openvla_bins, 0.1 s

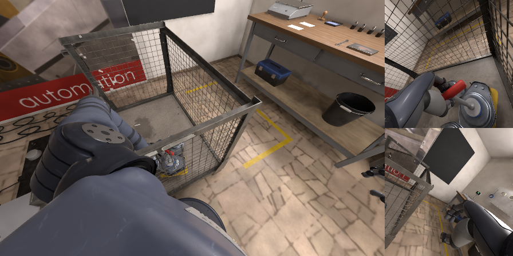R 466 143 331, -5 14 99, -11 -99 13, 30, tips 15 24 125, 24 69 125, 6 69 125, -10 40 66, -21 39 60. L -180 163 897, 0 59 81, -54 68 -50, 9, tips 17 -39 122, 22 -64 125, 4 -62 125, -10 -43 56, -22 -42 51. Base. Head 38 54. Camera 1357, 0 -59 -81

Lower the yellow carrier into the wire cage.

128 128 128 128 128 128 80 128 128 128 128 128 128 128 128 128 128 128 128 128 128 128 128 131 133 128 128 128 0 128 128 128 128 128 128 128 128 128 128 128 128 128 128 128 128 128 128 128 128
